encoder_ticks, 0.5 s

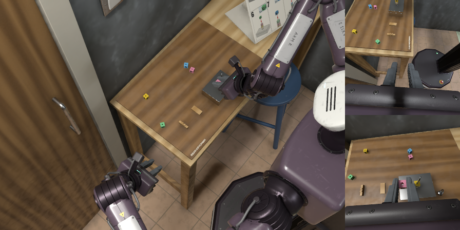R joints 132 17 -129 137 -64 -29 26, 446 -105 143, 69 -3 -72, -4 -100 0, 16. L joints 51 83 -44 108 -77 39 30, 412 268 170, 0 -71 -70, -100 1 0, 22. Torso joints 691. Base. Camera 110 508 1361, 28 -31 -91, -77 -64 -2
3546,2236,579,3610,1324,1718,2347,16,2624,2991,1548,3281,1177,2487,2394,22,691,0,0,2048

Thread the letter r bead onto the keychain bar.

3518,2477,612,3616,1313,1702,2101,12,2623,2992,1547,3279,1176,2487,2391,22,692,0,0,2048
